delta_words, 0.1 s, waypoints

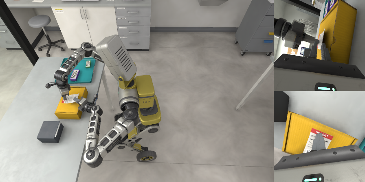R -531 958 705, -19 97 -12, -52 0 85, 0. L -441 948 679, -81 19 55, 20 98 -3, 14. Base. Camera 1049, -2 78 62, 100 2 0

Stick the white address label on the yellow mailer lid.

R right 11 up 10 tipaway 0 open 1 L left 1 up 2 near 22 cw 9 B500500500
